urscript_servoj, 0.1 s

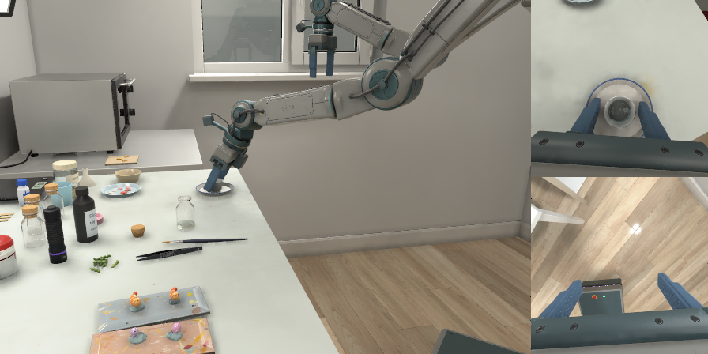R joints 48 0 68 0 -116 0, 725 -240 1024, 0 0 -100, 0 -100 0, 110. L joints 37 -1 41 -10 -50 -160, 782 252 764, 47 12 -88, 26 -96 1, 55. Torso joints 858. Camera 56 1110 1108, 53 -80 -28, -84 -55 0
servoj([0.8341, -0.0002, 1.1866, -0.0016, -2.0186, -0.0009]) # right
rq_move(0) # right
servoj([0.6455, -0.0183, 0.7198, -0.1784, -0.8788, -2.7865]) # left
rq_move(127) # left
set_torso([0.858])

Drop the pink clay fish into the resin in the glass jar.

servoj([0.6395, -0.0181, 0.7449, -0.1756, -0.8975, -2.7910]) # left
